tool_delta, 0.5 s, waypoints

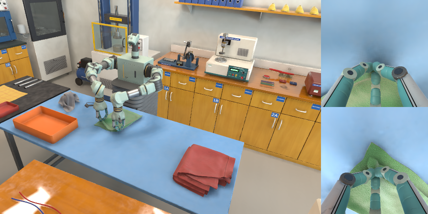R -381 889 1344, 0 100 0, 33 0 94, 1, tips 0 -5 146, 7 2 146, -10 8 146. L -242 905 1249, -2 100 -3, -65 -3 -76, 0, tips 0 3 146, 3 -7 148, -13 -4 142. Base. Camera 940, 3 50 87, 100 -5 0

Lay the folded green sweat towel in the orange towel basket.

R502498519500500494539t500527480i467483469m532479471 L500500500498500500543t500469475i462526457m530514476 B500500500
